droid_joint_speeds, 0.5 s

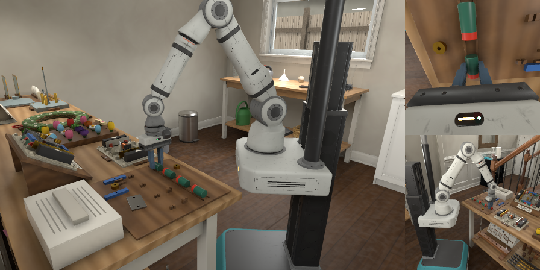R joints -17 28 122 0 30 62, 478 131 20, 0 0 -100, 70 71 0, 24. Torso joints 406. Base. Camera 257 1040 459, 5 -94 -33, -100 -6 0

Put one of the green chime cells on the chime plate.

[0.06, -0.21, -0.08, 0.00, 0.30, -0.07, 1.00, 0.000, 0.000, 0.000, 0.000]
